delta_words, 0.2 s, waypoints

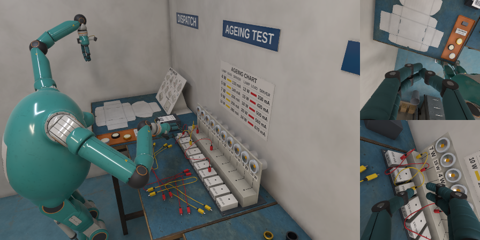R -38 684 1204, 66 47 58, 62 -78 -7, 23, tips 0 -21 145, 12 20 146, -12 20 147. L -616 357 1641, 0 100 0, 54 0 -84, 0, tips 0 6 145, 12 -3 146, -12 -3 146. Base. Camera 824, -2 45 89, 100 3 0

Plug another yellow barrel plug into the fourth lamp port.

R left 12 up 14 away 8 tipnear 17 ccw 9 tipright 3 open 1i500500500m500501500 L right 0 tipaway 0 open 1t500498499i500501499m500501499 B500500500
